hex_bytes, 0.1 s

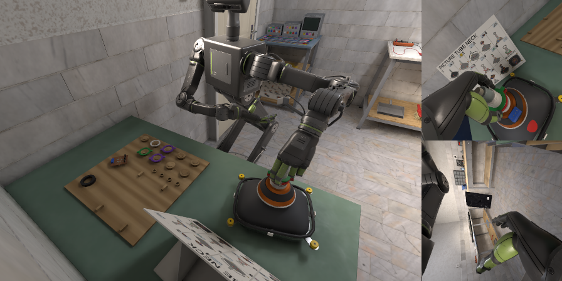R 262 477 864, 80 -34 50, 59 59 -55, 96, tips 15 -12 123, 21 106 124, 4 106 125, -13 107 122, -28 104 102. L 196 439 393, -5 100 1, 67 2 74, 50, tips 15 -13 124, 24 -79 125, 6 -78 125, -10 -42 58, -22 -41 53. Base. Camera 650, -2 62 78, 100 3 0

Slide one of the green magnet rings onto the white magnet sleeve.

80080080080080080000080080080080080080080080080080080080080080080080080080080080080078B8008278018017E68008007E5801800800800800800800800800800
